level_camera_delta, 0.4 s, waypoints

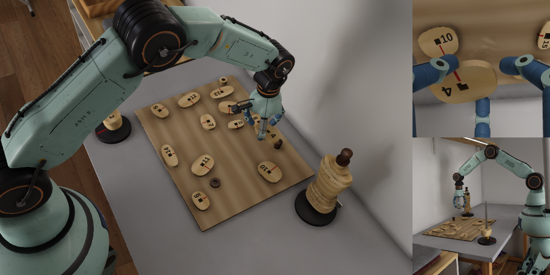R 179 816 661, 2 100 0, 13 0 99, 53, tips 0 -36 146, 26 15 146, -32 21 146. Base. Camera 961, 2 80 60, 100 -2 0

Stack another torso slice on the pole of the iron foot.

R409462522500504500485t500505499i501501500m503493499
